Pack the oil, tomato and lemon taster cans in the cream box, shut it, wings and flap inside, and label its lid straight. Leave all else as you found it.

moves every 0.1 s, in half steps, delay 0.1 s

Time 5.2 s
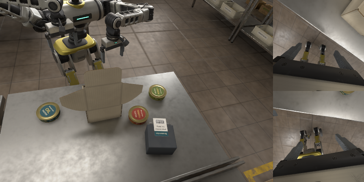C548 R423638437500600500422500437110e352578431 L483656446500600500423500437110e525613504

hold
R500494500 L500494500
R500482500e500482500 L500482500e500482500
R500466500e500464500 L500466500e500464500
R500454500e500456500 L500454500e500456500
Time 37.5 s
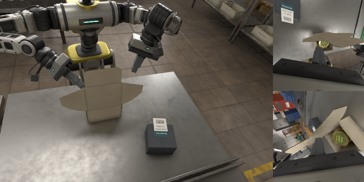C548 R462629366577558475447581523000e349603394 L509611375469594488405469497000e548594440

L446478428504478527500
L420496452505478525500
L402512476503480525500
L404518490501486518500
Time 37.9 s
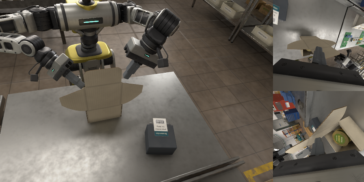C548 R462629366577558475447581523000e349603394 L499606360452587486415450481000e534592432

L414514496501492508500
L428508496
L446506496
L470502498
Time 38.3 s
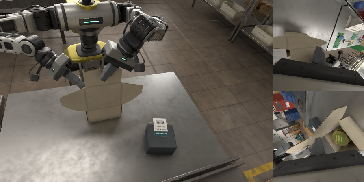C548 R462629366577558475447581523000e349603394 L480609358447583483421444475000e531596429

hold
L500500500
hold
R500500498 L500500502
R504500488 L497500510
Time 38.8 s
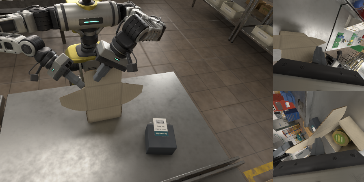C548 R462629366577558475447581523000e349603394 L476610358446583483421444475000e529596428

R509500479500498500500 L495500521500498500500
R506500483 L494500531
L489500537
L486502542
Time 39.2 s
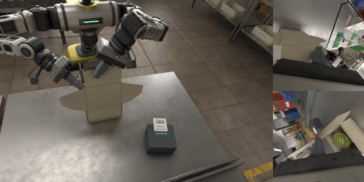C548 R463629363578558476446581523000e351603393 L475610362447583482421444474000e533597430

L486508544
L486514540
L486520538
L489528535
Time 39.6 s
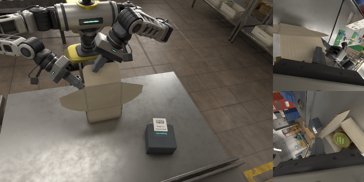C548 R463629363578558476446581523000e351603393 L472611371447583482421444474000e539600433

L492534529
L493540521
L494544515
R496500497 L497544510
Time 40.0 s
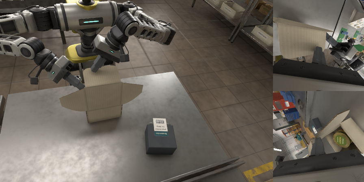C548 R463629363578558476446581523000e351603393 L470618378447583482421444474000e544605435

R491500495 L499540504
R485500494 L503538496
R487500494 L504540488
R492500497 L505536482
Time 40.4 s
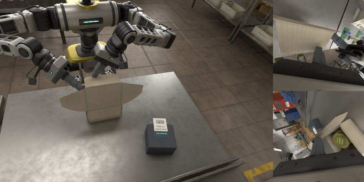C548 R462629362578558475446581523000e349604394 L470626379447583482422444474000e545610436

L507532481
L504520484
L503508494
L509476507
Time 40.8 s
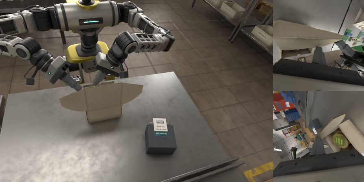C548 R460629361578558475446581523000e349604394 L471634375447583482421444474000e545613436

L522444519
L541426526500500502500
L563426525
L582440518499500504500
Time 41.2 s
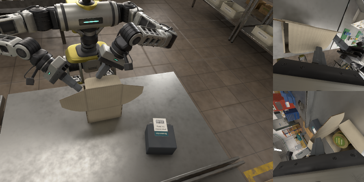C548 R460629361578558475446581523000e349604394 L476624378446582482422443474000e548609438

L596460510499500504500e539488540
L601486498497500504500e535500537
L603508486497500506500e528512530
L598528476499500506500e521518525
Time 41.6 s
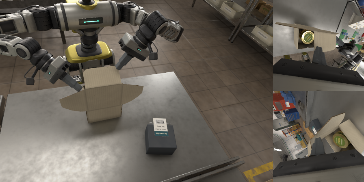C548 R461629362578558475446581523000e349604394 L496615381444581481423441475000e556606446

L593540469499500506500
L579556467499500506500
L565570469497500506500
L541582482
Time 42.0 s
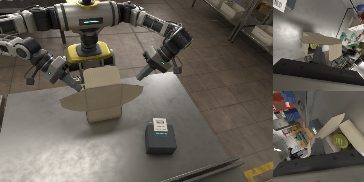C548 R460629362578558475446581523000e349604394 L516623375440577481427437476000e559611450

L521584497
L507572505
L501554506
L498530502
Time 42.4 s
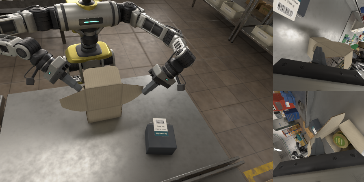C548 R461629362578558475446581523000e349604394 L522641373439576480427435476000e560620453

L500510500
hold
hold
L494500511
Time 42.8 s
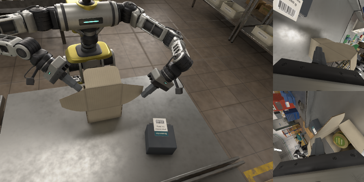C548 R460629362578558475446581523000e349604394 L522644373439576480427436476000e561622454

L488500525500502500500
L483502534
L479502537
L473502537
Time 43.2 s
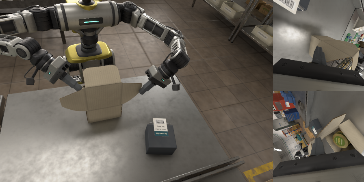C548 R461629362578558475446581523000e349604394 L519645379439577480427436477000e563623457

L469500532
L466500525
L463500521
L461502519
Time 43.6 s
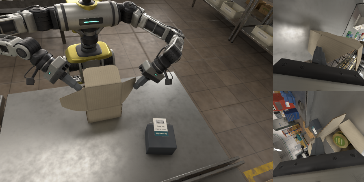C548 R461629362578558475446581523000e349604394 L512645385439577480427436477000e565624462

R496498499502500500500 L460502514
R474490498513500506500e488490510 L460502510
R450480493525500512500 L459500506
R442482484531498512500 L460500500
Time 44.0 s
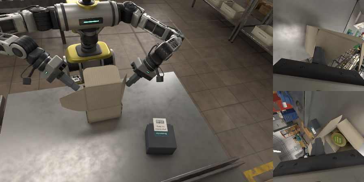C548 R458628361576561478445579526000e348603395 L505645388439577480427436477000e565625462

R446490470535496513500 L462500497
R467502449536496513500 L467500493
R493514436535498513540 L473500492
R521536440535498513540 L485500494
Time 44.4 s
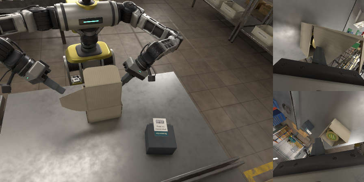C548 R447626353570572499436562545000e349602394 L496645387439577480427436477000e563625459

R539552453532498515540
R545556470527498512540
R544556488521500509540 L500502500
R518532517511500506515e515498494
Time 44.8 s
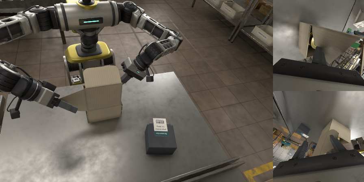C548 R455637344562576517430544556086e366602383 L495645387439577480427436477000e562625457

R498510544e474496512
R491500549e463500517
R496500544e472500514
R503502539e482496510
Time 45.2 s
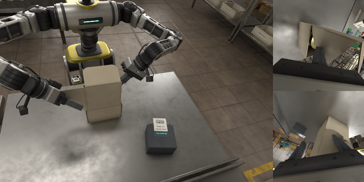C548 R456639352561577520430542558090e365603384 L494645387439577480427436477000e562625458

R509500538
R513498536
R517498537
R522500533
